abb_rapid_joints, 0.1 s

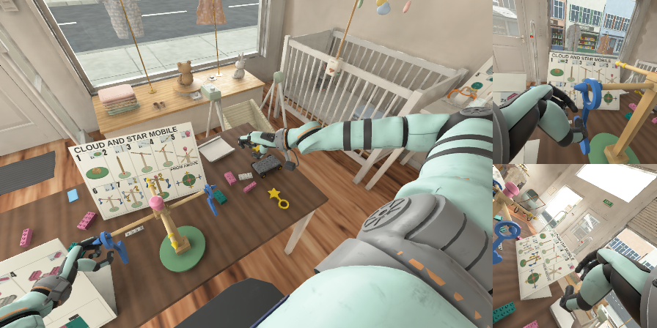R joints 17 90 -40 117 36 -1 44, 447 -309 303, 40 28 -87, 73 47 49, 16, tips 13 19 90, 14 60 91, 5 36 62. L joints 12 51 -38 116 39 -30 85, 419 128 211, 9 -78 -61, -100 -9 -4, 6, tips 14 -24 90, 16 -50 92, 5 -37 56. Torso joints 338. Base. Head -34 46. Camera 79 -46 747, 55 -39 -74, -56 -83 2
T_ROB_R: MoveAbsJ [17.4,90.0,-40.1,117.0,36.3,-1.1,43.5], vmax, fine, tool0;
T_ROB_R: g_MoveTo 16.4;
T_ROB_R: Set_thumb [13.4,19.0,90.1];
T_ROB_R: Set_index [14.0,59.6,90.9];
T_ROB_R: Set_middle [5.0,36.4,61.9];
T_ROB_L: MoveAbsJ [11.9,50.8,-37.8,115.5,39.3,-30.0,85.4], vmax, fine, tool0;
T_ROB_L: g_MoveTo 6.5;
T_ROB_L: Set_thumb [14.4,-24.4,90.5];
T_ROB_L: Set_index [16.0,-49.6,92.2];
T_ROB_L: Set_middle [5.5,-37.2,56.0];
Set_torso [337.7];
Set_base [0.0,0.0,0.0];
Set_head [-34.1,45.9];

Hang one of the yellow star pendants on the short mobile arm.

T_ROB_R: MoveAbsJ [22.0,89.9,-53.6,109.3,24.1,12.9,32.8], vmax, fine, tool0;
T_ROB_R: g_MoveTo 15.0;
T_ROB_R: Set_thumb [13.5,19.4,89.9];
T_ROB_R: Set_index [13.9,58.4,91.4];
T_ROB_R: Set_middle [4.5,36.4,62.4];
T_ROB_L: MoveAbsJ [12.4,55.9,-36.6,117.8,43.0,-29.9,86.3], vmax, fine, tool0;
T_ROB_L: g_MoveTo 23.5;
T_ROB_L: Set_thumb [13.4,-14.0,90.5];
T_ROB_L: Set_index [14.0,-63.5,91.2];
T_ROB_L: Set_middle [5.5,-37.2,60.7];
Set_base [0.1,-0.1,0.0];
